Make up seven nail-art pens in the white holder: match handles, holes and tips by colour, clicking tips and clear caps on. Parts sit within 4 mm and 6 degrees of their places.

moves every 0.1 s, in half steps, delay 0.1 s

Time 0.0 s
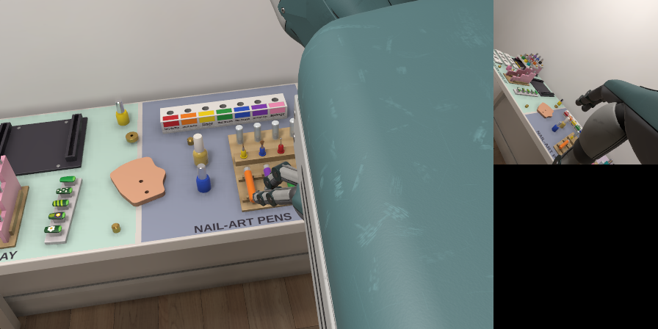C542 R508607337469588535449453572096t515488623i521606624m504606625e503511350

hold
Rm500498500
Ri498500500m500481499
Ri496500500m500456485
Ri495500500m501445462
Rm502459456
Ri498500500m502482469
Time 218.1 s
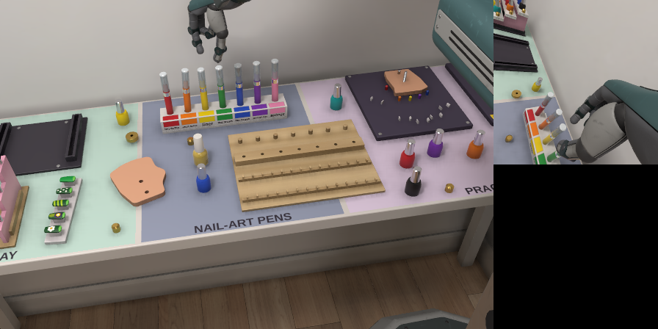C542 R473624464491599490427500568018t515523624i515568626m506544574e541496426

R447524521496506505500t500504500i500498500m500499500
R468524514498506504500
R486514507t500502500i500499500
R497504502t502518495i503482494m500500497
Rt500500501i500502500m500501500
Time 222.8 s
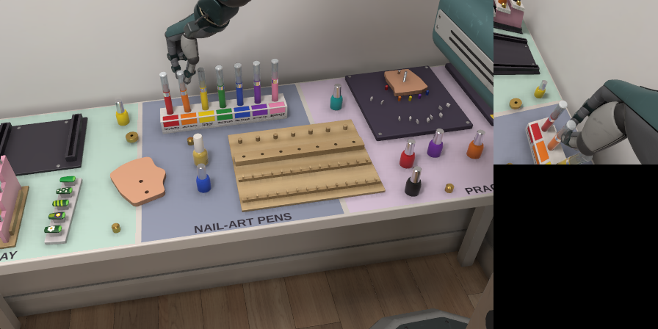C542 R461638466488598488429500571002t515535624i516558625m506545563e533515428

R502502503
R503500505
hold
hold
hold
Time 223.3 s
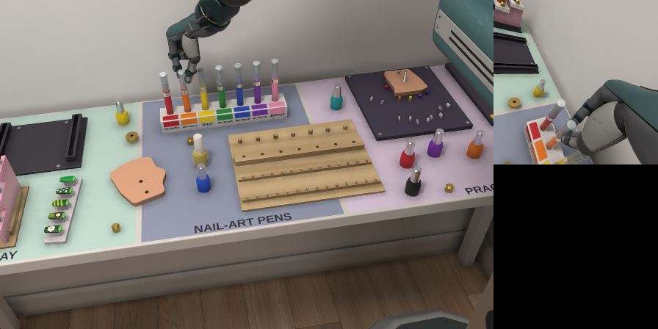C542 R462638467488599488429500571003t515534624i516559626m506545562e534515428

Rt501505499i501495499
Rt500501500i500499500
Rt500498500i500502500
Rt500496500i500504500
R501502502t500493500i499507500m500500502
Rm500497504
Rm500500505
Rt500499500m500498506
Rm500500507
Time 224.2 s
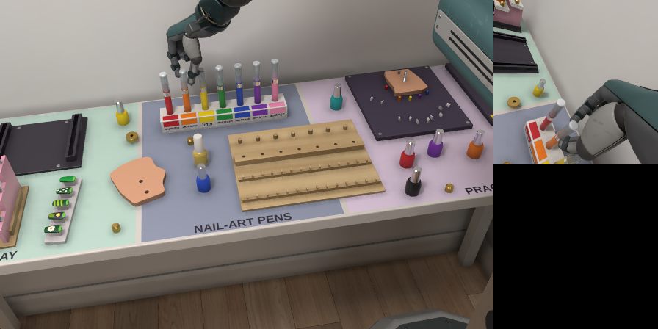C542 R462638467488599488429500571013t515527624i515566626m507544567e534515428

hold
R500486500m500501504
R502466499
R515444490503496498500
R541430475508488494500
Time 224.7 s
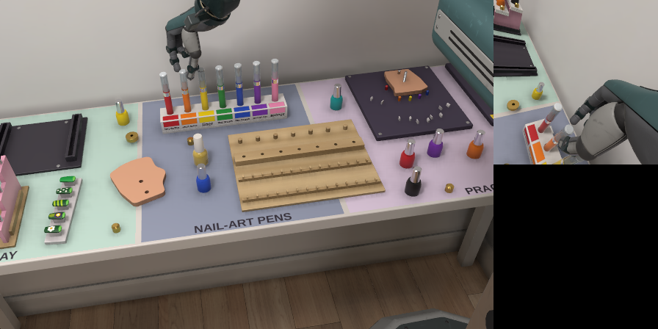C542 R462634466488599488429500571013t515527624i515567626m507543574e534512428

R569434459510480491500
R590450447514476488500
R601468439512478489500
R604480437510482491500
R596490442506488491500
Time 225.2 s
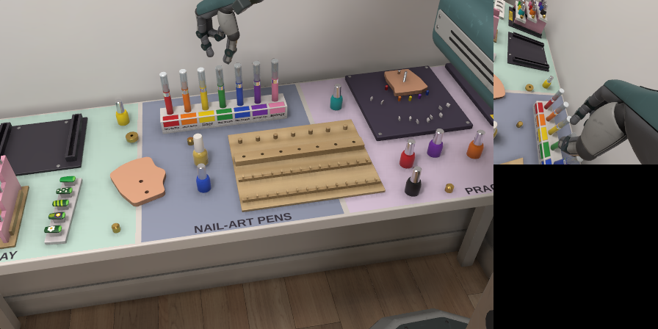C542 R483620455497600498418499557013t515527624i515567626m507543574e542491423

R576496456504494495500
R549500472501498497500
R523500487
hold
hold
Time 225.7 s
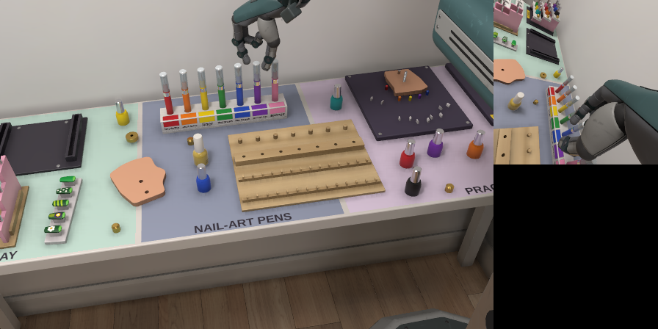C542 R498619446500600500416500554013t515527624i515567626m507543574e547483420

hold
Rt500488500i500511500
Rt500476500i500523500
Rt500467500i500533499
Rt500471498i501528497
Ri501517497
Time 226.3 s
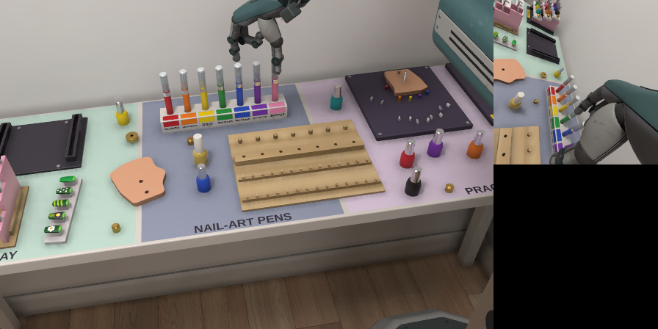C542 R498619446500600500416500554055t515500625i515595626m507543574e547483420

hold
hold
hold
Rt500499500
hold
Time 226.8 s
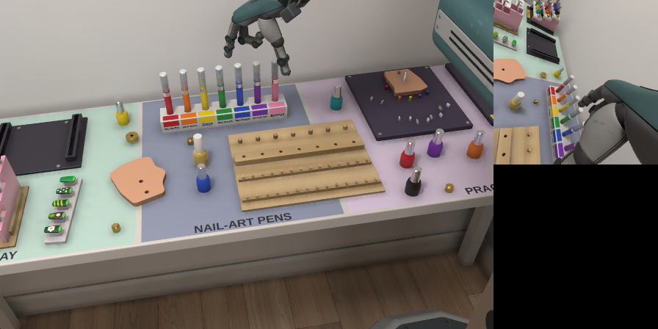C542 R498619446500600500416500554072t515488623i516606623m507543574e547483420

hold
hold
hold
hold
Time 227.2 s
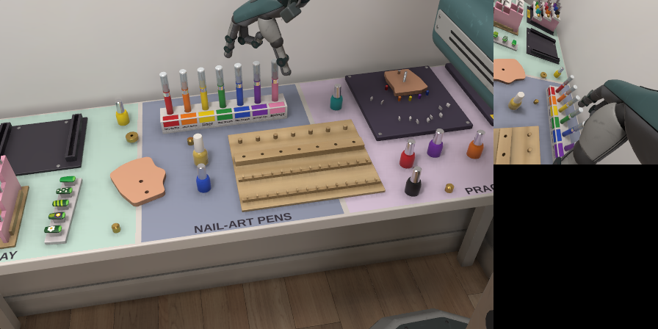C542 R498619446500600500416500554072t515488623i516606623m507543574e547483420

hold
hold
hold
hold
hold
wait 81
done
